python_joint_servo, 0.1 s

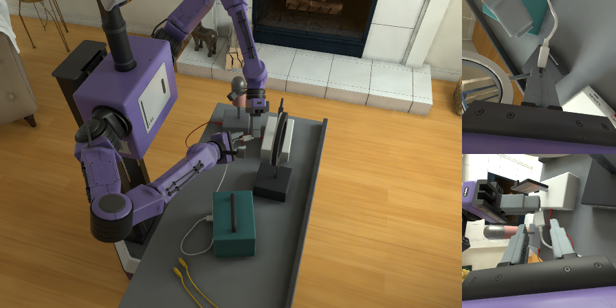R joints 105 58 61 136 47 14 92, 411 0 215, 31 83 -46, 34 -55 -76, 36. L joints 145 30 24 124 10 -18 28, 451 65 195, 18 -63 -75, -41 65 -64, 3. Torso joints 743. Base. Camera 648 -829 1140, -20 63 -75, 96 28 -2
right.servo_j([1.839, 1.005, 1.064, 2.369, 0.823, 0.251, 1.600])
right.gripper.move(0.036)
left.servo_j([2.523, 0.532, 0.423, 2.160, 0.171, -0.321, 0.494])
left.gripper.move(0.003)
torso.move(0.743)
base.move(0.000, 0.000, 0.000)

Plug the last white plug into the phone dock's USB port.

right.servo_j([1.819, 0.992, 1.079, 2.358, 0.809, 0.255, 1.610])
left.servo_j([2.522, 0.532, 0.423, 2.160, 0.170, -0.320, 0.493])
left.gripper.move(0.000)
